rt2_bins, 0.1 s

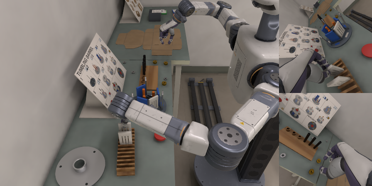R 442 -351 174, 1 0 -100, 100 0 1, 12, tips 15 28 124, 15 66 126, 7 43 74, -10 40 66, -21 39 59. L 608 259 113, 14 1 -99, -12 99 0, 4, tips 15 -37 124, 23 -56 125, 6 -56 125, -10 -40 60, -21 -41 54. Base. Camera 455 856 771, 11 -77 -63, -99 -10 -5

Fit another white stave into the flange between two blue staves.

0 128 128 128 128 128 128 225 128 128 128 128 128 128 128 128 128 128 128 128 128 128 128 126 123 142 128 128 125 255 128 128 128 128 128 128 128 128 128 128 128 128 128 128 127 128 128 128
